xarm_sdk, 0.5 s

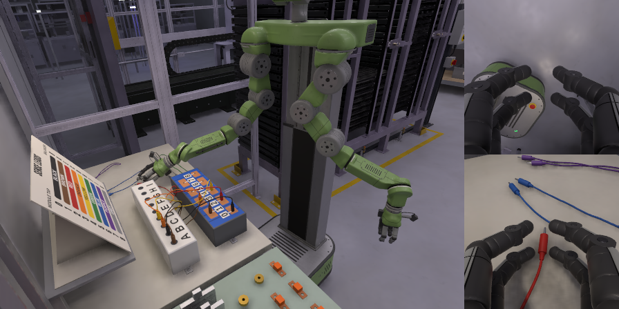R 646 -421 858, 72 -50 -48, -57 -82 0, 17, tips 18 -16 146, 18 16 147, -18 17 147, -18 -17 147. L 4 490 670, 0 1 -100, 89 47 0, 24, tips 18 20 146, 18 -20 147, -18 -20 147, -18 20 147. Base. Camera 1024 724 1586, -56 -67 -49, -75 66 -6
right.set_servo_cartesian([646.1, -421.1, 858.2, 180.0, -61.0, -34.8])
right.set_gripper_position(112)
right.move_thumb(18.3, -16.4, 146.5)
right.move_index(18.4, 16.2, 146.5)
right.move_middle(-18.4, 16.7, 146.5)
right.move_ring(-18.4, -16.5, 146.5)
left.set_servo_cartesian([3.8, 489.5, 669.6, 179.9, -0.4, 117.7])
left.set_gripper_position(159)
left.move_thumb(18.5, 19.8, 146.5)
left.move_index(18.4, -19.7, 146.6)
left.move_middle(-18.4, -19.8, 146.6)
left.move_ring(-18.4, 19.7, 146.6)
base.move(0.0, 0.0, 0.0)

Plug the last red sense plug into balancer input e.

right.set_servo_cartesian([646.4, -421.0, 844.8, 180.0, -61.1, -34.8])
right.move_thumb(18.3, -16.5, 146.5)
right.move_index(18.4, 16.2, 147.0)
right.move_middle(-18.4, 16.5, 146.5)
right.move_ring(-18.4, -16.4, 146.5)
left.set_gripper_position(157)
left.move_index(18.4, -19.6, 146.6)
left.move_middle(-18.4, -19.7, 146.5)
left.move_ring(-18.4, 19.4, 146.5)
base.move(0.1, -0.2, 0.0)
